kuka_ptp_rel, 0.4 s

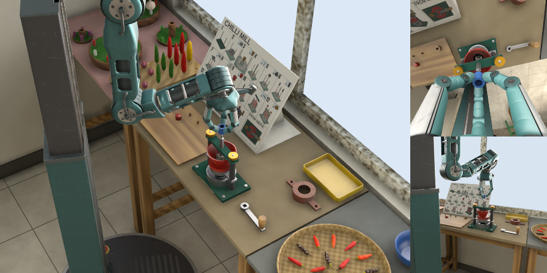R joints 9 -8 125 40 -103 117, 339 29 232, 0 1 -100, -37 -93 -1, 18, tips 0 -17 152, 15 8 152, -15 9 152. Torso joints 826. Base. Camera 38 -1448 1590, 12 72 -68, 99 -17 0

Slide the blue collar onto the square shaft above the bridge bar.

PTP_REL {A1 0.52, A2 0.01, A3 -1.16, A4 0.05, A5 0.53, A6 -1.05}
GRIP(3.4)
